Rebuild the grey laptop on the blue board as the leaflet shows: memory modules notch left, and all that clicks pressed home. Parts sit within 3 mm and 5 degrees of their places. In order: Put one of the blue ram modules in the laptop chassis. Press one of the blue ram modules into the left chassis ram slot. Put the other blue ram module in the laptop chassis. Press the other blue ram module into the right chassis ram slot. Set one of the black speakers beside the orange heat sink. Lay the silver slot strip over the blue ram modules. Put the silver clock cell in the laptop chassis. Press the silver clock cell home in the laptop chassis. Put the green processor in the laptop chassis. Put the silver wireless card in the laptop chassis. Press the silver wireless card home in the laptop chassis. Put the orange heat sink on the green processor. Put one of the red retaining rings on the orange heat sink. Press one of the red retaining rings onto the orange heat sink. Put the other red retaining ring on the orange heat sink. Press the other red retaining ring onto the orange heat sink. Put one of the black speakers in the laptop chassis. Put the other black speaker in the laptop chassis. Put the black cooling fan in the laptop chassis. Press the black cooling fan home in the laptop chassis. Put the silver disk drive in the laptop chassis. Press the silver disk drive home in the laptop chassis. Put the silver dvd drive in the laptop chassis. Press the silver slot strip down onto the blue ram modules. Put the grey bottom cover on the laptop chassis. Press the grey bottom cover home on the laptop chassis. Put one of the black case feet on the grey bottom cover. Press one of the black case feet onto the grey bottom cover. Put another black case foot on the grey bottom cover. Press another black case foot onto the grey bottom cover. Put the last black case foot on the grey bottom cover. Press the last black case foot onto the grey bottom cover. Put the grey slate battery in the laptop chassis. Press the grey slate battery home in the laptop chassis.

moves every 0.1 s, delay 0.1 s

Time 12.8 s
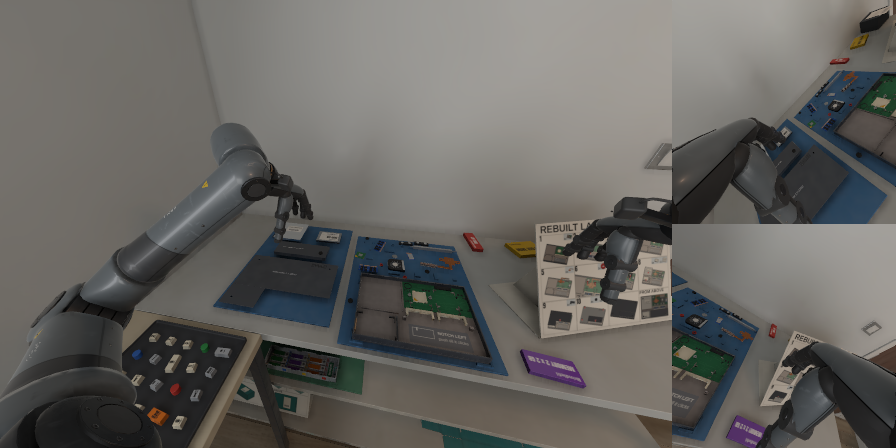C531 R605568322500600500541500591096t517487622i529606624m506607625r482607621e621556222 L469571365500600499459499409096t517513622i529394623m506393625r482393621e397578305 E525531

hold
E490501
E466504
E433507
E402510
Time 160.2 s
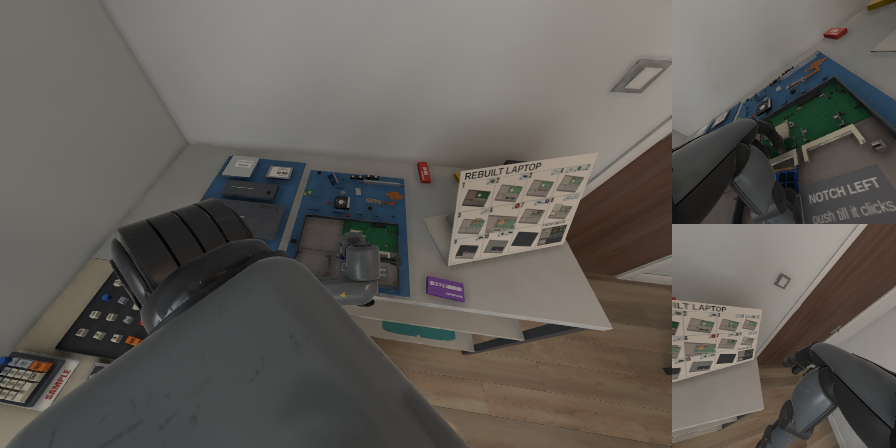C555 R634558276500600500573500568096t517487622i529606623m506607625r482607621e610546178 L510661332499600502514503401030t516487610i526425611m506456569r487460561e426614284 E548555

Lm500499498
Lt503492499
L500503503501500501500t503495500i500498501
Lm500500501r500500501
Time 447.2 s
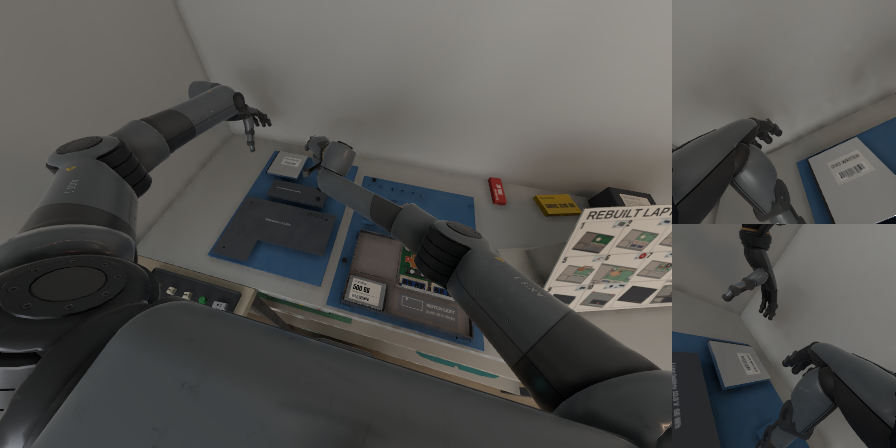C557 R477633399487593533465464586096t517487622i529606623m506607625r482607621e542583288 L426626423517598497485499401096t517525616i530382616m506381617r481381614e405562313 E515557

Lt500492504i499510506m500565481r505560493
Lt500490504i499511506m500565461r506574466
Li499508504m500541462r504556450
Lt500495502m500515474
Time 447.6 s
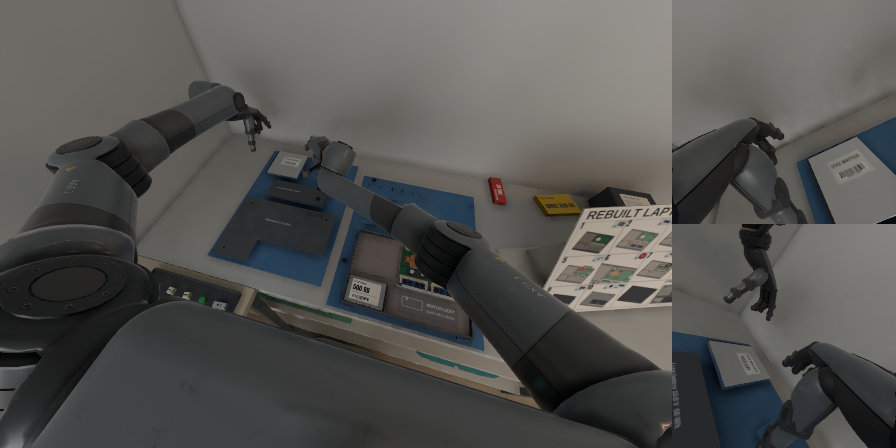C557 R477632399487593533465464586096t517487622i529606623m506607625r482607621e542583288 L426626423517598497485499401086t517518620i529390622m506442602r486437608e405562313 E515557

hold
Lm500501495r500500495
hold
Rt505503501i500502499
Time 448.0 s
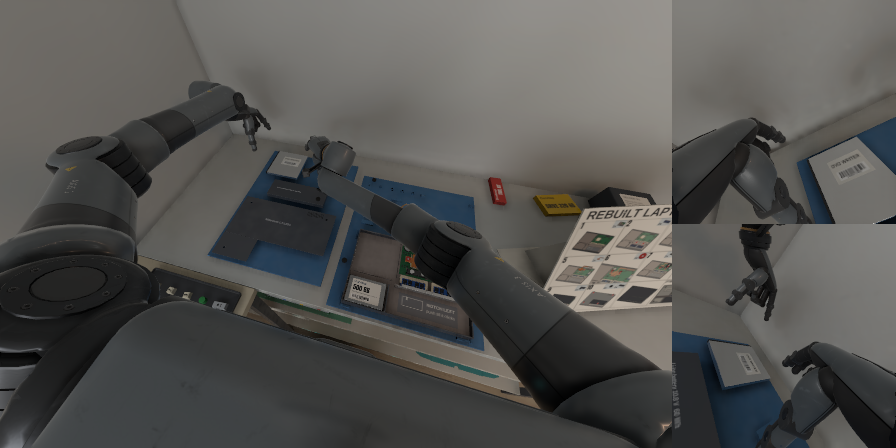C557 R477632399487593533465464586096t517487622i529606623m506607625r482607621e542583288 L426626423517598497485499401072t517513622i529394624m506456576r487460567e405562313 E515557

Rt534523502i501509496m500508499r500503499 Lm500500499
Rt557554490i503525485m500520496r499512495
Rt555581470i504534476m500538484r498524488
Rt519591454i503529477m500536480r497527484
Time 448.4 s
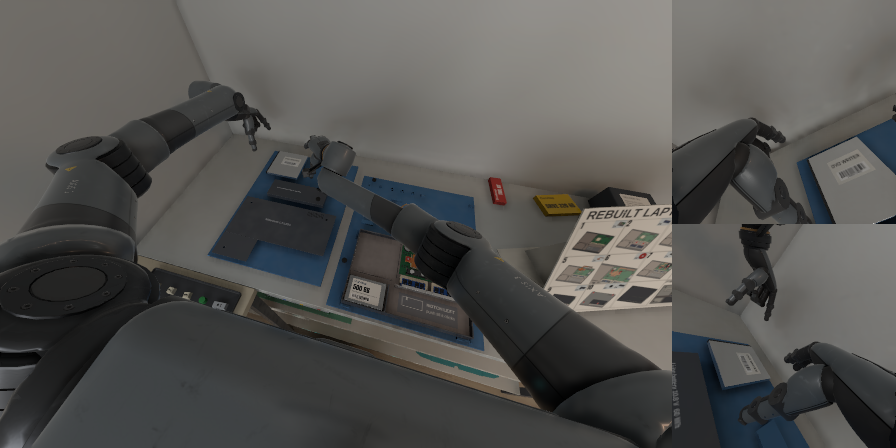C557 R477632399487593533465464587085t561518621i530619617m506620623r481614619e542583288 L426626423517598497485499401072t517513622i529394624m506456575r487460567e405562313 E515557

Rt489569460i502517484m500520486r497525482
Rm500509491
Rt485512495i500500499m500502498r499507493
Rt495497506i500496503m500477515r501492506
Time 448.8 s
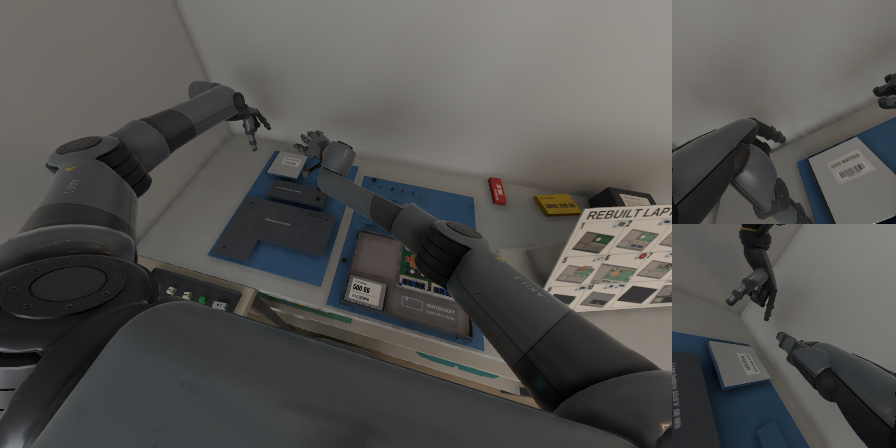C557 R477632399487593533465464586029t565599576i533640600m506649605r478642599e542583288 L426626423517598497485499401072t517513622i529394624m506456575r487460567e405562313 E515557

Rt491489514i498485512m500421517r505446522
Rt484483516i498482513m500394480r509404499
Rt475482513i498479513m500417444r508407458
Rt481490506i499487506r504445442
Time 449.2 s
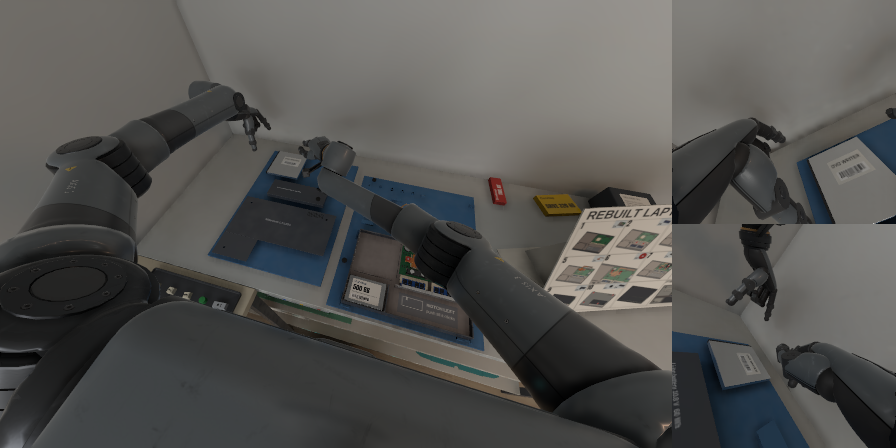C557 R477632399487593533465464586000t552588590i531621616m506557610r485569615e542583288 L426626423517598497485499401072t517513622i529394624m506456575r487460567e405562313 E515557

Rt489495501i499494502
Rt496497501i500499499m500500492
Rt499498500i500502498r500501494
Rt499498501i500503498
